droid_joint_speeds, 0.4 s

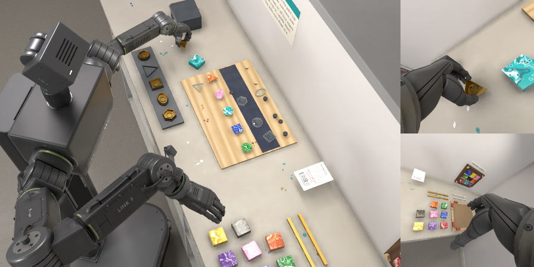R joints 144 48 -122 121 90 -68 70, 474 -164 449, 0 0 -100, 100 0 0, 81, tips 13 -10 103, 18 89 104, 3 90 105, -11 90 102, -24 88 86. L joints -31 30 58 83 34 -53 14, 172 710 44, 0 0 -100, -45 -89 0, 36, tips 13 -14 105, 20 -63 105, 5 -62 105, -8 -34 51, -18 -33 46. Torso joints 869. Base. Camera 598 -602 1531, -14 51 -85, 97 24 -2

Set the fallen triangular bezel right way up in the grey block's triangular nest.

[0.00, 0.00, 0.00, 0.00, 0.00, 0.00, 0.00, 0.00, 0.000, 0.000, 0.000, 0.000, 0.000, 0.000, 0.000, 0.000, 0.000, 0.000, 0.000, 0.000, 0.000, 0.000, 0.000, -0.53, -0.40, 0.12, 0.59, 0.54, 0.12, -0.56, 0.74, 0.002, -0.005, -0.002, 0.000, 0.000, 0.000, 0.001, 0.004, -0.003, 0.001, -0.002, -0.004, -0.001, -0.003, -0.005, 0.000, 0.000, 0.000, 0.000]
